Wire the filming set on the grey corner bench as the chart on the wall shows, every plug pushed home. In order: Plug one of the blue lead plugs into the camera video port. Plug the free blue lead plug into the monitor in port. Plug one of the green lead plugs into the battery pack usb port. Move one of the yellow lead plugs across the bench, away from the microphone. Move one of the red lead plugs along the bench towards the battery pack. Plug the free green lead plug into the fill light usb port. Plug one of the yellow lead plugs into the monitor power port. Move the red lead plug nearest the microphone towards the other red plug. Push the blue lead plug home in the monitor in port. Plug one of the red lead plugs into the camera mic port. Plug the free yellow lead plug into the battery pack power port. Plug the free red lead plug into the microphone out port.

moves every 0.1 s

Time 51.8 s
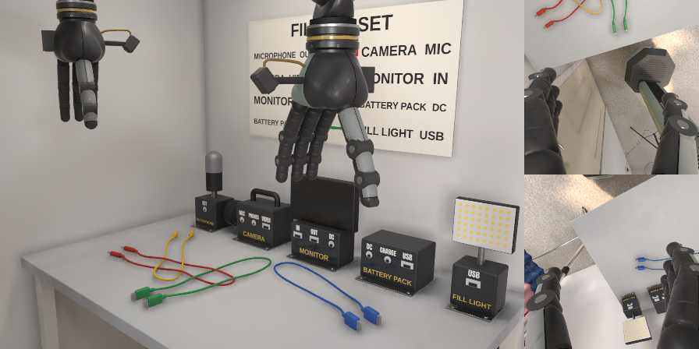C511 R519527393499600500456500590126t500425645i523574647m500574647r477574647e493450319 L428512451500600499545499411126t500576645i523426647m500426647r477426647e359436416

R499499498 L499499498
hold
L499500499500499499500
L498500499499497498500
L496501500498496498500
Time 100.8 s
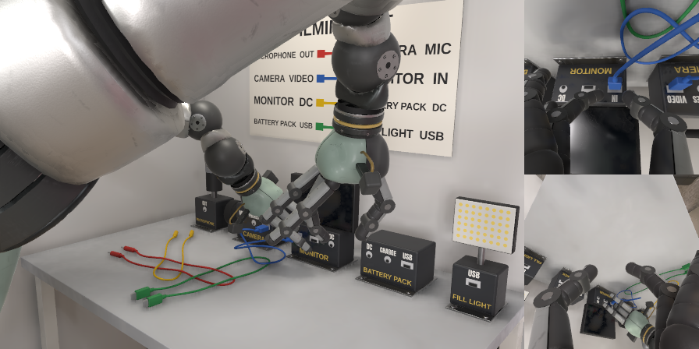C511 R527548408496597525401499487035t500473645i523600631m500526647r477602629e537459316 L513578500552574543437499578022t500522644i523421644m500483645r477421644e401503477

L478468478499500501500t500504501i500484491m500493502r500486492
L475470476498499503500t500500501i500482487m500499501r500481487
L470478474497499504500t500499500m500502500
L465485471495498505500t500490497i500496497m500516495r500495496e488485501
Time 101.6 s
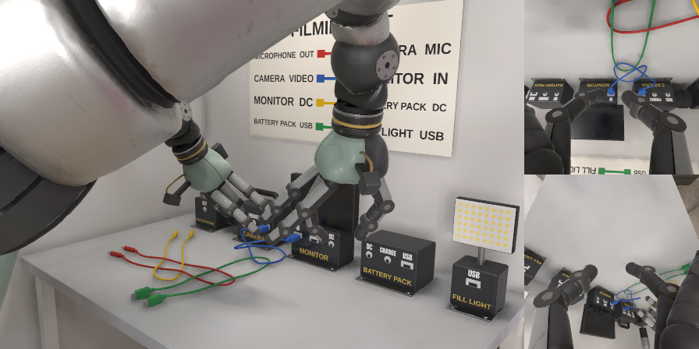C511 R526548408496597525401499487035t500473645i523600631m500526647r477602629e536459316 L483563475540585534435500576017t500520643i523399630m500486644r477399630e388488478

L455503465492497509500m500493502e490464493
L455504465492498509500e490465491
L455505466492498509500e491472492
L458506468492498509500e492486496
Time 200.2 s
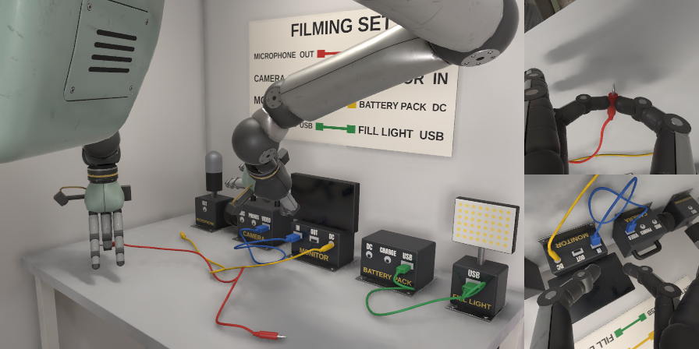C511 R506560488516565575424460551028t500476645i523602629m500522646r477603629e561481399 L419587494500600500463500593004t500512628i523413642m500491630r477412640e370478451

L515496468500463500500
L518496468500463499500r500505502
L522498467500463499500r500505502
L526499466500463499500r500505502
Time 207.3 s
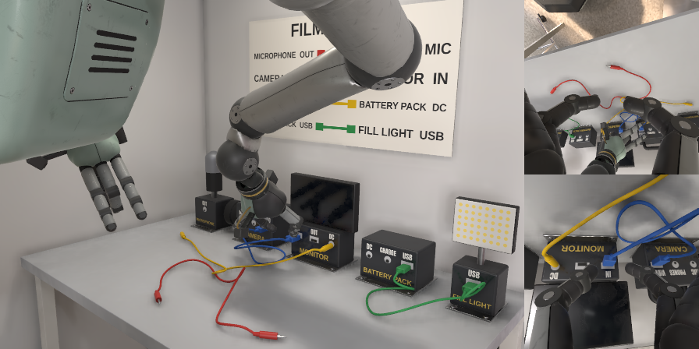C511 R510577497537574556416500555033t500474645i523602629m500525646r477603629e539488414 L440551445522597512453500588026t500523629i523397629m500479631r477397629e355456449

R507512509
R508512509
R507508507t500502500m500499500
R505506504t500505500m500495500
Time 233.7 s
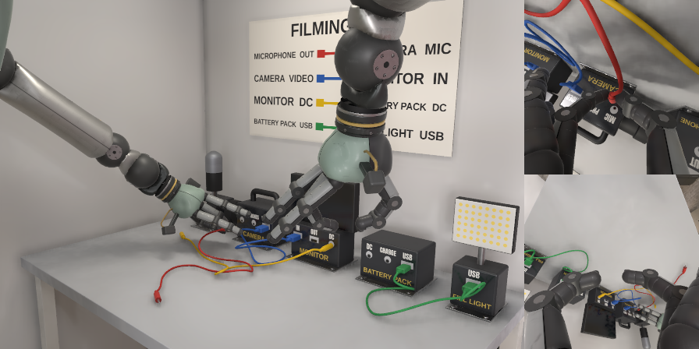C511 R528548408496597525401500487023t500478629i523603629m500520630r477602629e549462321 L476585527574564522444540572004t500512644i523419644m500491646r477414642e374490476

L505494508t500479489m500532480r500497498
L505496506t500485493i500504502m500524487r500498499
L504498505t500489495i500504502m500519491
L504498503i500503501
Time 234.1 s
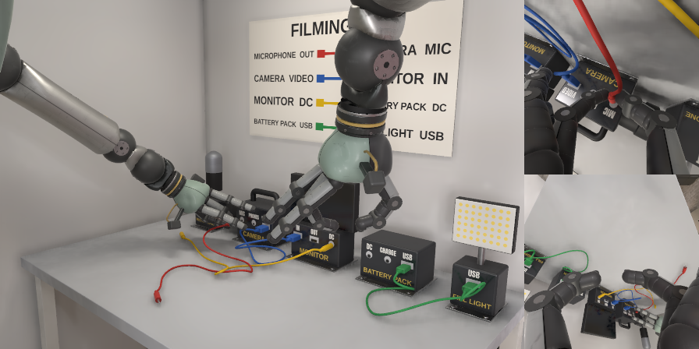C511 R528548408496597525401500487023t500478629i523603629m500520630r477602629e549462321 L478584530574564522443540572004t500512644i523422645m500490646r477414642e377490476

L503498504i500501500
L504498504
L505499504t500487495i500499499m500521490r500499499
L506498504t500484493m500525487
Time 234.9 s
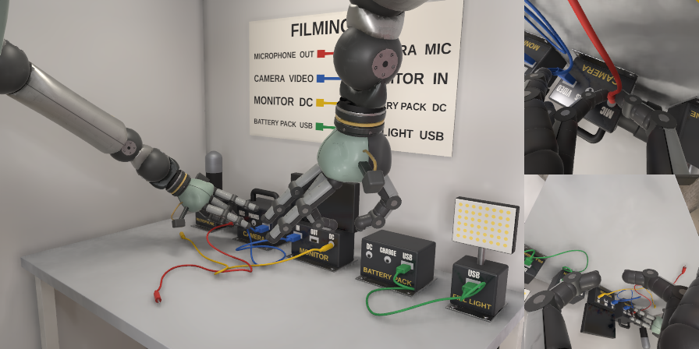C511 R527548408496597525401500486023t500478629i523603629m500520630r477602629e549462321 L481585533574564521444541572004t500512644i523421645m500490646r477416643e381492475

L508497507
L509496508t500476487
L509496508
L508496508
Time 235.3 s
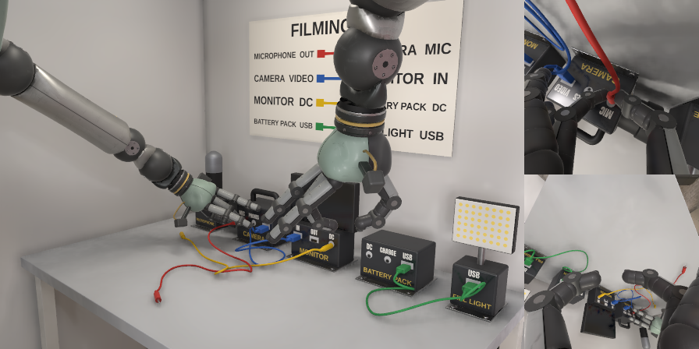C511 R527548408496597525401500487023t500478629i523603629m500520630r477602629e549462321 L482585534574564521444541572003t500511643i523421645m500490646r477416643e383492475

L509495509
L510495509
hold
hold
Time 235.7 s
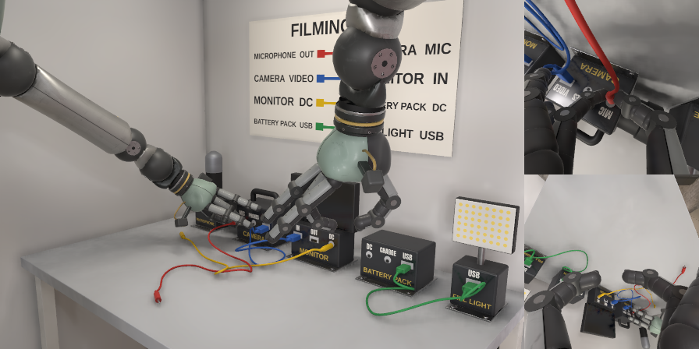C511 R527548408497597525401500486023t500478629i523603629m500520630r477602629e549462321 L482585534573565521444541572003t500510643i523421645m500489646r477416643e384493475

L507495506
L504495503
L503495501
L501495499
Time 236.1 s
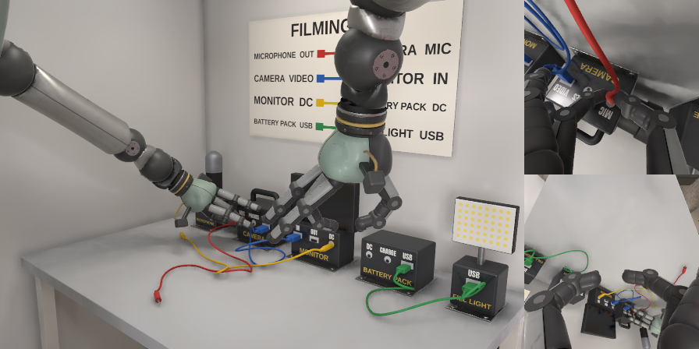C511 R528548408496597525401500487023t500478629i523603629m500520630r477602629e549462321 L482585534573564521444541572003t500510643i523421645m500490647r477416643e383492475

L500496497
L498496496
L498497496
L499497496
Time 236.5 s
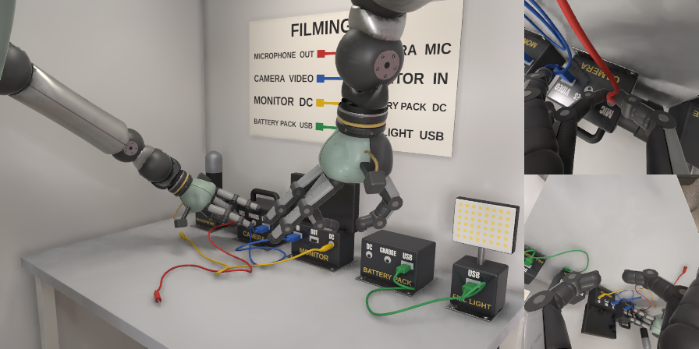C511 R528548408496597525401500487023t500478629i523603629m500520630r477602629e549462321 L482585534574564522443541572003t500511643i523422645m500490647r477416643e381492475

hold
hold
L499498497t500477487m500538474
Lt500484492i500494497m500529483
L499498498t500498499i500486492m500509495r500490493
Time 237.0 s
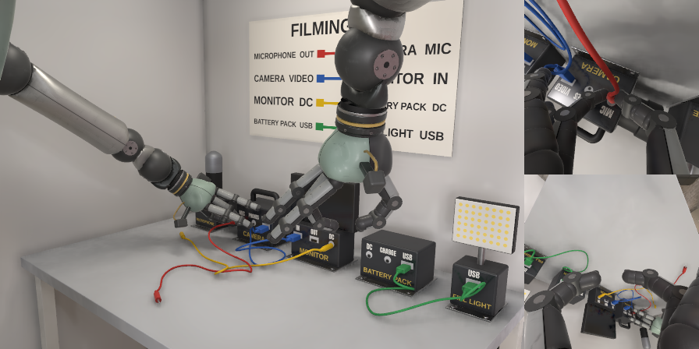C511 R528548408496597525401500487023t500478629i523603629m500520630r477602629e549461320 L481584534574564522443540572004t500511643i523420644m500490647r477416643e381492475

L500498498t500508501i500481489m500493499r500485489
Lt500510502i500482488m500491500r500485489
L499497498t500510501i500487490m500490500
L495492493t500506501m500494501e496491503
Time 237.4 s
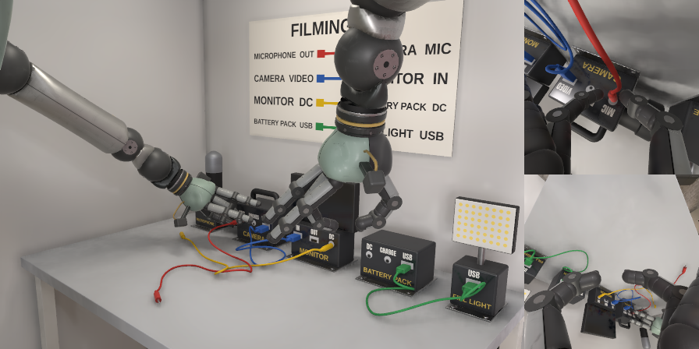C511 R528548408496597525401500487023t500478629i523603629m500520630r477602629e549461321 L481584533574564522443540572019t500519645i523401632m500482646r477404635e381492475

L492485486t500502500m500498500e486485505
L494478478t500503500m500498500r500496496
L498475471t500502500
L503472468
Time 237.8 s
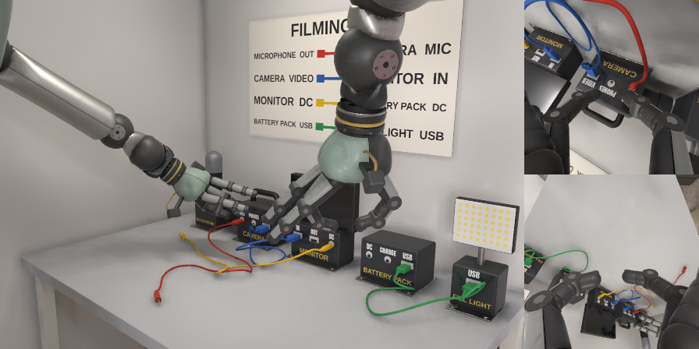C511 R527548408496597525401500487023t500478629i523603629m500520630r477602629e549461321 L480574523574564523443540572027t500523645i523397629m500479647r477403634e371484478

L505470466r500498498
L506469464
L505472466
L504482478
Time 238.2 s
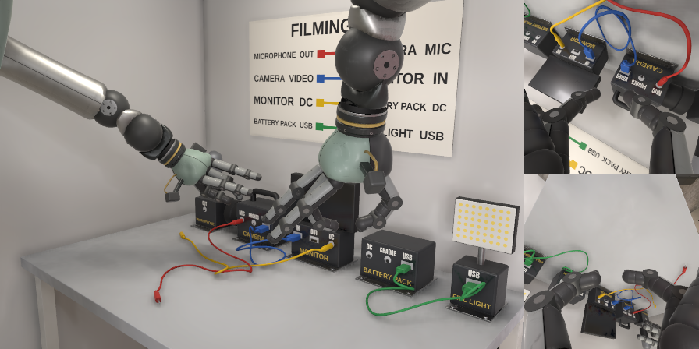C511 R528548408496597525401500487023t500478629i523603629m500520630r477602629e549461321 L482562509574564523443540572027t500523645i523397629m500478647r477404635e364478478

L501494492
hold
hold
hold
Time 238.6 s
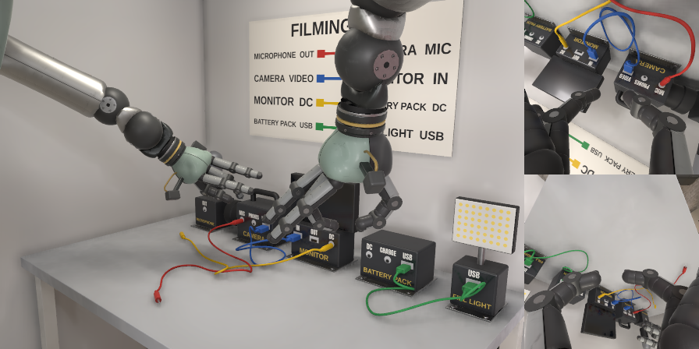C511 R528548408496597525401500487023t500478629i523603629m500520630r477602629e549461321 L483562509574564522443540572027t500523645i523397629m500478647r477404635e364477478

hold
L515493478499501513500e529485505
L529487458498501525500e559471507
L538482450499502530500e584466501
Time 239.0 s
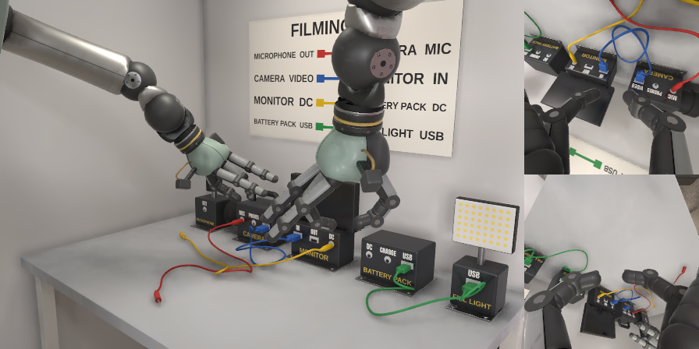C511 R527548408497597525401500487023t500478629i523603629m500520630r477602629e549461321 L490559498558579520437528572028t500524645i523397629m500478647r477404635e375471480

L535486452499501531500
L534483454499501529500
L530485458500501528500
L519489470500500519500
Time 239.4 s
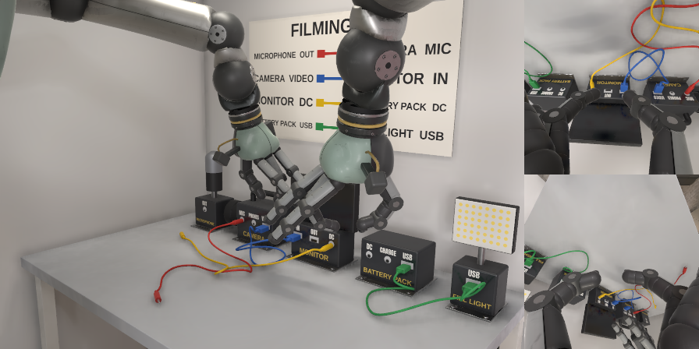C511 R528549408496597525401500487023t500478629i523603629m500520630r477602629e549461321 L505554478523596517433503574028t500524645i523397629m500478647r477404635e413460471

L507494485500499508500
hold
hold
hold
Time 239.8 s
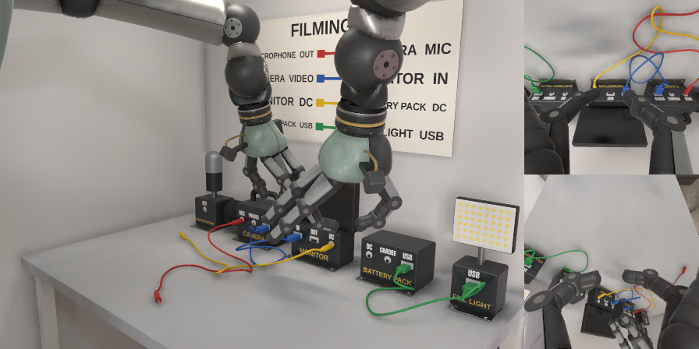C511 R528548408496597525401500486023t500478629i523603629m500520630r477602629e549461321 L504553476519597517432500573028t500524645i523397629m500478647r477404635e420459468

L500499499
Lt500501500m500499500r500495495
Lt500510503m500490503
Lt500528505m500472504
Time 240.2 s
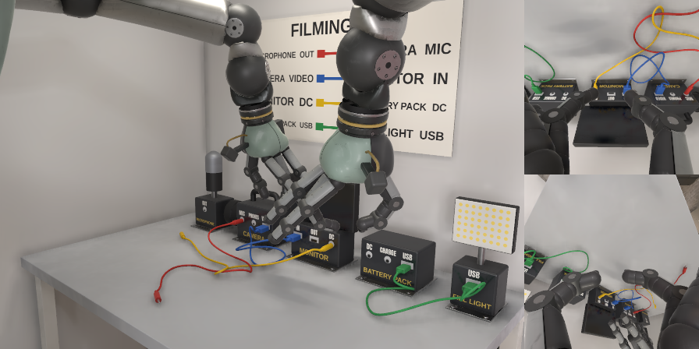C511 R528548408496597525401500487023t500478629i523603629m500520630r477602629e549461321 L505553476519597517432500573031t500525646i523397629m500476647r477404635e420459467

Lt500542502m500461502r500496497
Lt500541498m500459497
Lm500472496
Lt500516496r500496496
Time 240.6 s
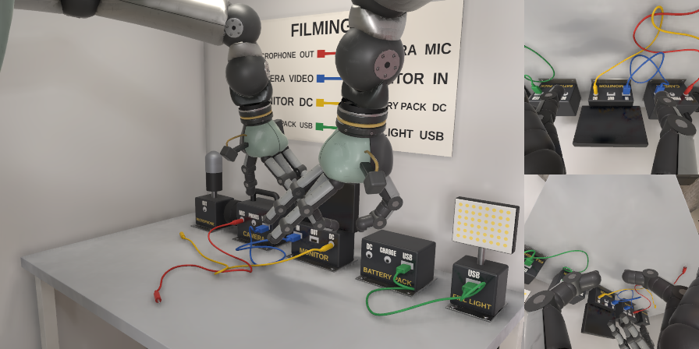C511 R528548408496597525401500487023t500478629i523603629m500520630r477602629e549461321 L505553476519597517432500573117t500567648i523397629m500432648r477401633e420459467

Lt500510496r500496496
Lt500507498m500498499
Rt500500501m500501502 Lt500503499
Rt500492508m500508508
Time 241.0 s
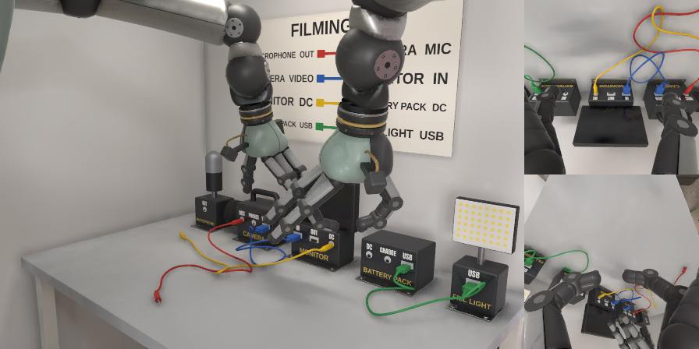C511 R528548408496597525401500487025t500478630i523603629m500521631r477602629e549461321 L505553476519597517432500573126t500576645i523397629m500426647r477401632e420459467

Rt500474517m500527517
Rt500460516m500541515
Rt500457509m500544508
Rt500467501m500529500
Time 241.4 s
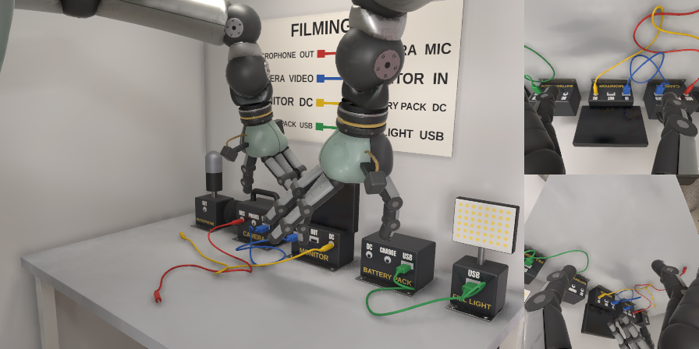C511 R528548408496597525401500487110t500438648i523603629m500566648r477602629e549461321 L505553476519597517432500573126t500575645i523397629m500426647r477401632e420459467

Rm500515498
Rt500491498
hold
B501501498
B505505487
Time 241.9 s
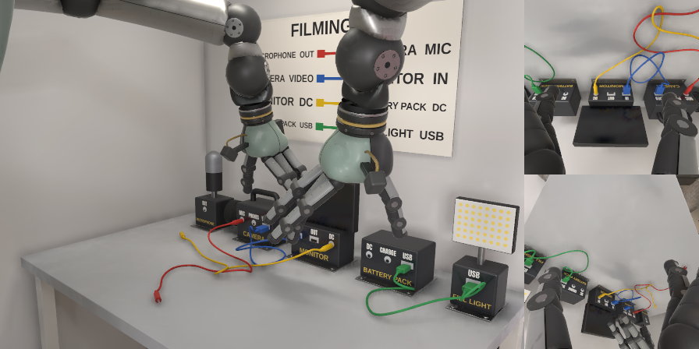C511 R528548408496597525401500487126t500424645i523603629m500574647r477602629e549461320 L505553476519597517432500573126t500575645i523397629m500426647r477401632e421459468

B512512469
B520519453
B524523444
B526525441
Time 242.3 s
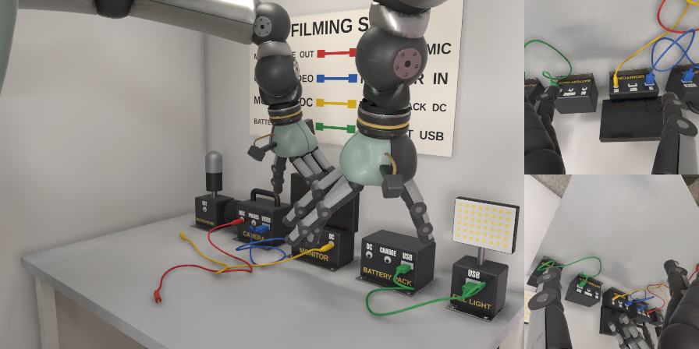C511 R534548403499597526400500497126t500424645i523603629m500574647r477602629e546461313 L519553473521597515440500580126t500575645i523397629m500426647r477401632e437459475

B523522446
B518518456
B511511473
hold
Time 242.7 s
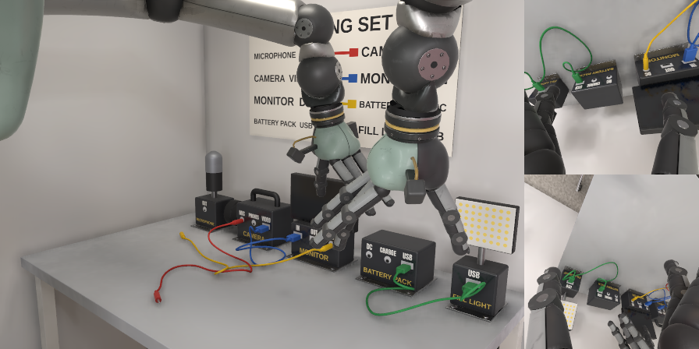C511 R543549397503597525401500512126t500424645i523603629m500574647r477602629e541461306 L538553469523597511453500588126t500575645i523397629m500426647r477401632e454459482

hold
hold
hold
hold
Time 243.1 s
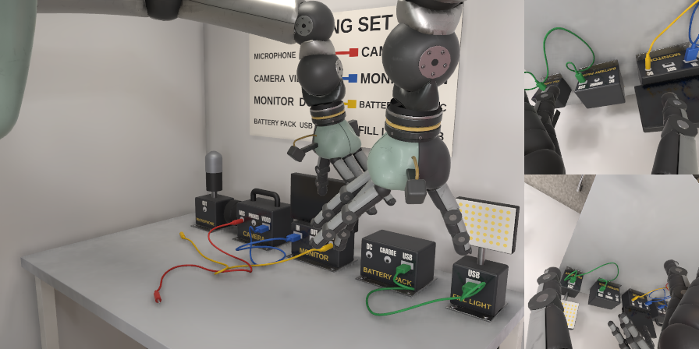C511 R542548396503597526401500513126t500424645i523603629m500574647r477602629e541461306 L538553468523597512453500588126t500575645i523397629m500426647r477401632e454459481

hold
hold
hold
hold
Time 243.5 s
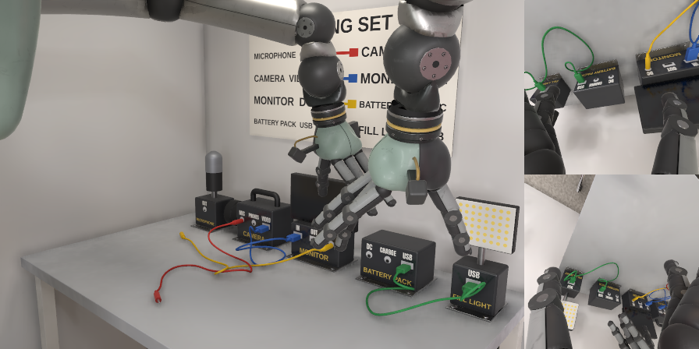C511 R543548397503597525401500512126t500424645i523603629m500574647r477602629e541461306 L538553468523597512453500588126t500575645i523397629m500426647r477401632e454459482

hold
R480497516502490492500t500503500m500497500 L487500509500506501500t500498500m500503500
R462495533505480483500t500507500m500493500 L476501519501513502500t500494500m500506500
R453494541506476480500t500509500m500491500 L470500525501515502500t500491500m500509500
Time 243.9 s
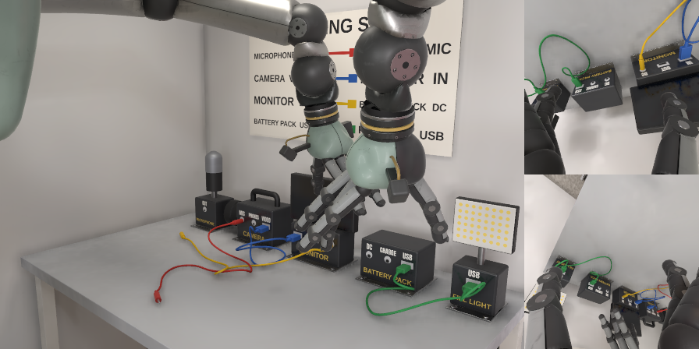C511 R536548403510595530401511498126t500427646i523603629m500571647r477602629e542461312 L534553472522597510462499592126t500573645i523397629m500429647r477401632e450458486

R452493541506476480500t500510499m500490499e502496545 L469500525501515503500t500489500m500510500
R455494537506476480500t500509499m500490499e500497547 L471500523500514503500t500490500m500511500
R456494536506476480500t500508500m500489500 L473500521500515503500t500492500m500511500
R458495535506477481500t500507500m500489500 L473500521501515503500t500494500m500511500
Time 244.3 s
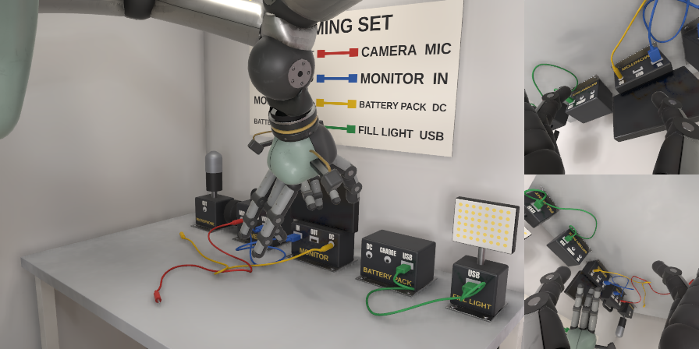C511 R518545419523588542413538469104t500437645i523603629m500559646r477602629e542460333 L523554482521597507480497598104t500562646i523397629m500441647r477401632e438457494

R457494537506476481500t500506500m500489501 L473500521501515503500t500495499m500511500
R457494537506476481500t500507499m500489500e486502549 L473500521501514502500t500494499m500511498e480494511
R457494537506477481500t500507499m500489500e484502547 L472500522501514502500t500493499m500511494
R457494536506477481500t500508500m500489500e482505541 L472499522501514503500t500492500m500511490
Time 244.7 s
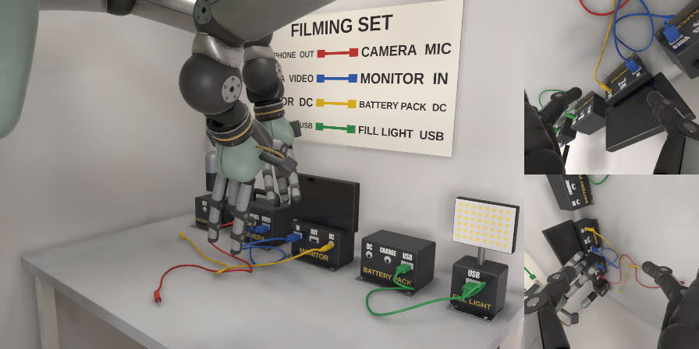C511 R500543436529575559443563447084t500445645i523603629m500546647r477602629e536461355 L511554491519598504504495600084t500556645i523397629m500454646r477401632e427454500

R460495532506478482500t500508500m500488500e484503533 L473500521501514503500t500491500m500511487
R476496519504486489500t500509500m500488500e491501517 L474500520501515503500t500491497m500510489
R492498505502495496500t500509500m500488500 L473500520501515503500t500490494m500510494
Rt500509500m500488500 L474499520501515502500t500491491m500510498
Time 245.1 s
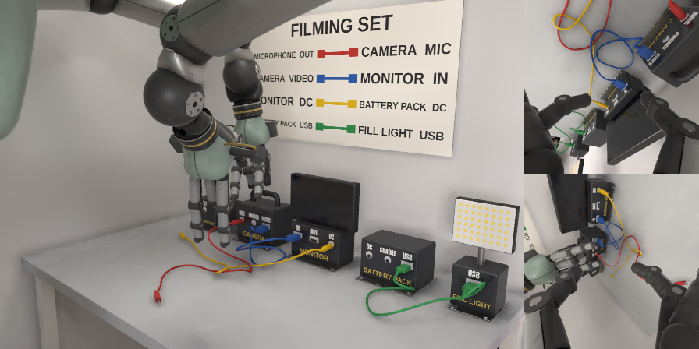C511 R487541448527565571473576441059t500454645i523603629m500531647r477602629e531462365 L498554503516599501529495596057t500544643i523397629m500470631r477401632e417453503

Rt500509500m500495500 L474499520501515503500t500491488m500506499
R499499498t500510500m500495500 L474499521502514503500t500491488m500506499
Rt500511500 L473500522502514503500t500491492
Rt500512500 L473500521501515502500t500492496m500503500
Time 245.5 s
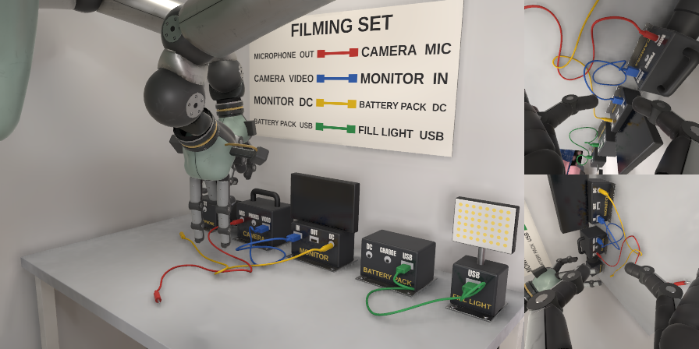C511 R487541448527565571473576441041t500465645i523603629m500524647r477602629e531462365 L487554513512599500549494587037t500532629i523397629m500478630r477401632e409452505

Rt500505500m500498500 L473500521501515502500t500493499
Rt500504499i500498502m500492498r500499502 L474499520501514503500t500494501
Rt500502500i500500501m500500499r500501500 L473500521501515503500t500497501m500501500r500496497
Rt500505500m500501500 L474499521501515503500t500495499i500503503m500507497r500498498e489504502
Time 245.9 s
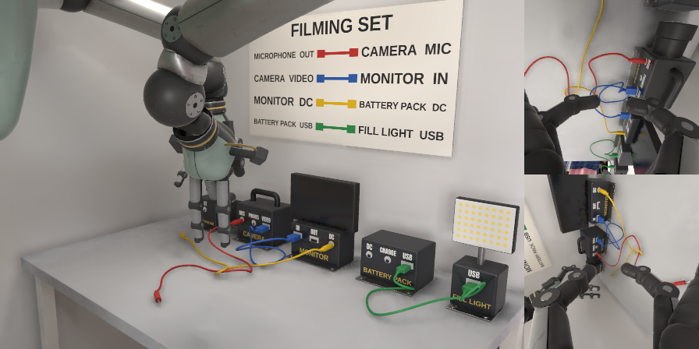C511 R487541448527565571472576441030t500471645i523602629m500519646r477603629e531462365 L475555523509600498568495573028t500525629i523397629m500479631r477401632e402452507

Rt500505499i500499501m500496499r500499501 L473499521502515503500t500498500i500501500m500501500r500497497e486510503
Rt500510497i500496503m500486495r500496504 L473500521502515502500m500502500e488508502
Rt500502500i500501499m500502501r500501499 L473501521501514502500t500499501i500499499m500497502e491501501
L474500521501514503500i500496496
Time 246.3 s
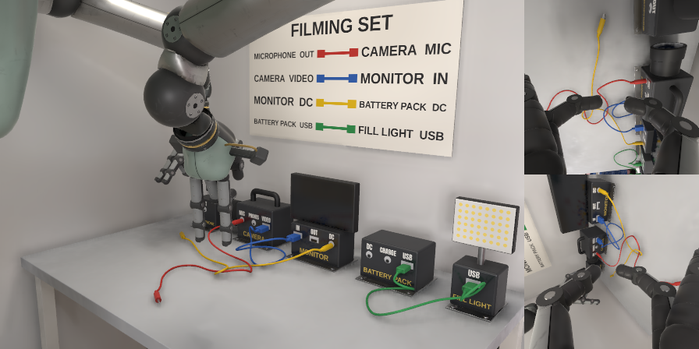C511 R487541448527565571472576441017t500478644i523598633m500513644r477600631e531462365 L463555533505600499583497556024t500524629i523401632m500482630r477398629e395454507

L474500520501514503500i500496496
Rr500501499 L477504517501513502500i500496496m500499500
L480509515501512502500e496511501
Rm500501500 L484516512501509502500
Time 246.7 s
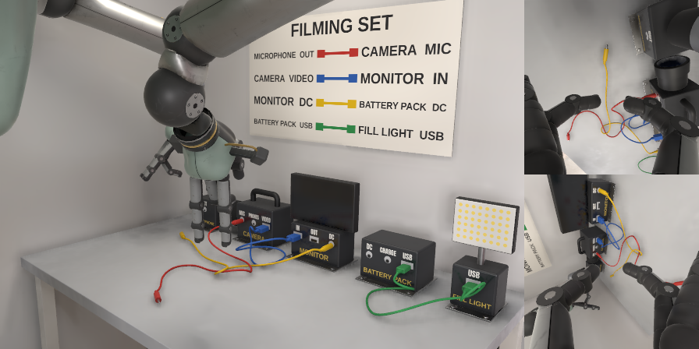C511 R487541448527565571472576441028t500476645i523601631m500522647r477602629e531462364 L453557541502600499592499539025t500523629i523400632m500480631r477398629e392455508

Ri500502498 L488523509501506501500
L494529505501504500500e507517501
L496536502501502501500e512521501
L499538500e515522500
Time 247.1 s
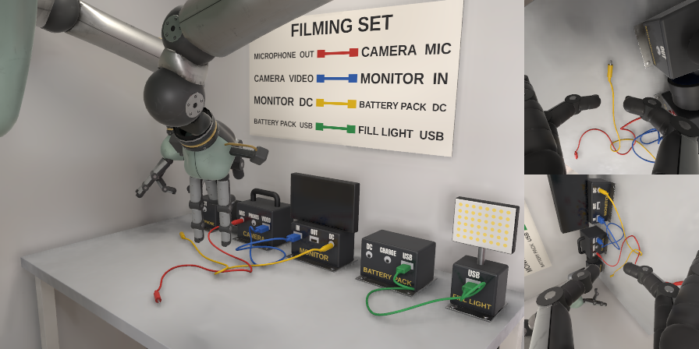C511 R487541448527565571472576441029t500476645i523601631m500523647r477602629e531462364 L450571545500600499595500532025t500523629i523400632m500480631r477398629e394462508

L501539499e516521498
L500540498
L500537498
L499523498
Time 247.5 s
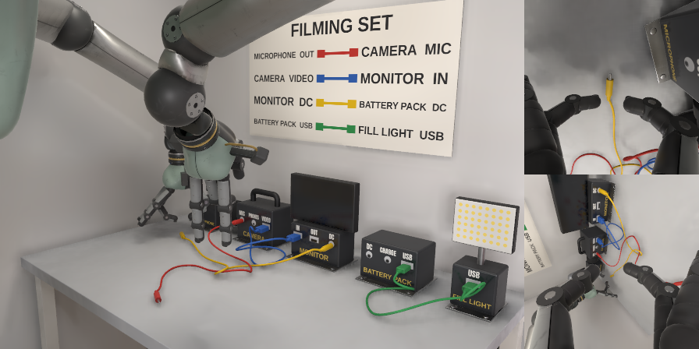C511 R487541448527565571472576441029t500476645i523601631m500523647r477602629e531462365 L450588545499600499595501532025t500523629i523400632m500480631r477398629e401471507

hold
hold
hold
hold
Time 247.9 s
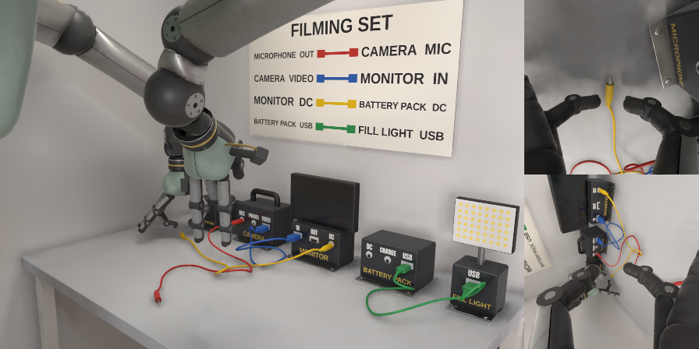C511 R487541448527565571472576441029t500476645i523601631m500523647r477602629e531462365 L450590544500600500595500532025t500523629i523400632m500480631r477398629e401473507

hold
L499508500t500499500i500497497m500501500
L498516500500501500500t500497498i500498498m500505498r500501501
L497517499t500498500i500497497m500502500r500499500
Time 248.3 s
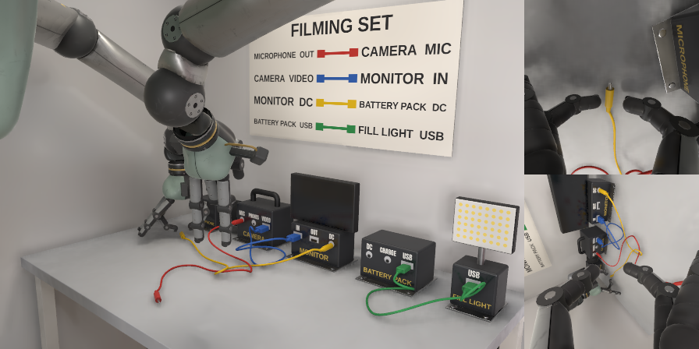C511 R487541448527565571472576441029t500476645i523601631m500523647r477602629e531462365 L449594545500600500595500532023t500522629i523400632m500481630r477398629e402475507

L499512498t500499499i500497497m500502499r500500501
L499506498t500496499i500499499m500506498r500503503
L499502498t500498500i500497497m500503500r500501500
Lt500496501m500504501
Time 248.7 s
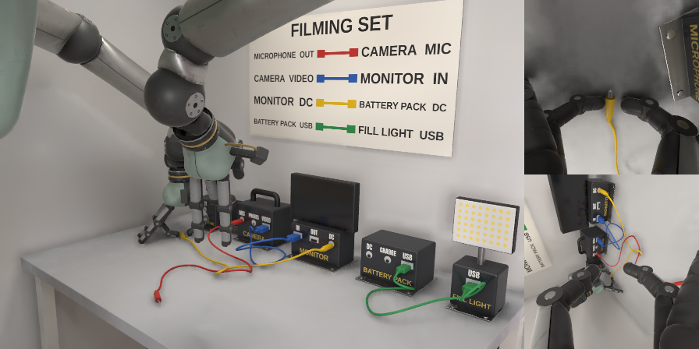C511 R487541448527565571472576441029t500476645i523601631m500523647r477602629e531462365 L449597545499600500595501532015t500519628i523400631m500486629r477398630e404477506

Lt500496501m500503502r500499499
Lm500504501
Lt500496501m500504501
Lt500496500m500505500
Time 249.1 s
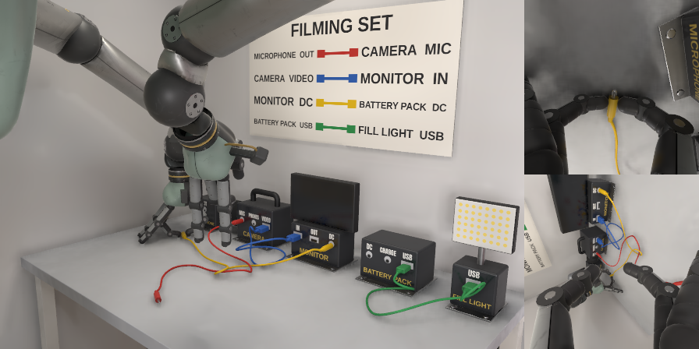C511 R487541448527565571472576441029t500476645i523601631m500523647r477602629e531462365 L449597545500600500595501531009t500516629i523400631m500489630r477399630e404477506

L499500498t500501500m500501500
L499492498t500498498i500499499m500506497r500501500
L499481496t500494496i500502502m500511493r500503503
L502471491t500491494i500505504m500514490r500506505
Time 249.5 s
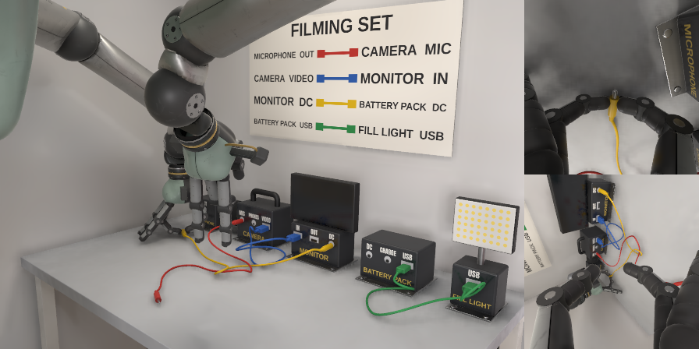C511 R487541448527565571472576441029t500476645i523601631m500523647r477602629e531462365 L449594545500600500595500532006t500515628i523402633m500492630r477401633e402475507

L505466484i500506505m500513492r500506505
L509466476t500490495i500506505m500514492r500507505
L513467470498499500500t500491496i500506504
L518474466496499502500r500504503
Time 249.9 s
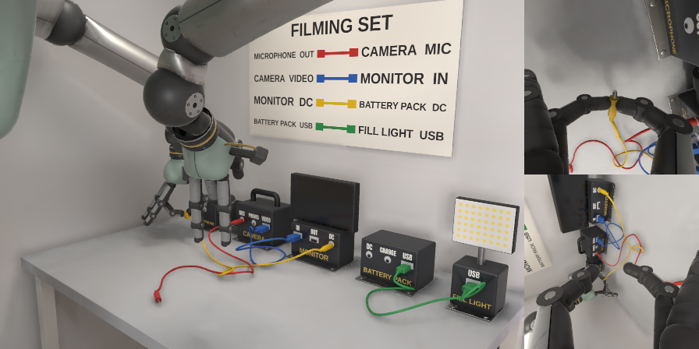C511 R487541448527565571472576441029t500476645i523601631m500523647r477602629e531462364 L453580536500600499595500532004t500514628i523409639m500492629r477410640e396467508

L522480462494498503500
L525485459493498503500e524493498
L527488456492497504500
L527489455491497504500
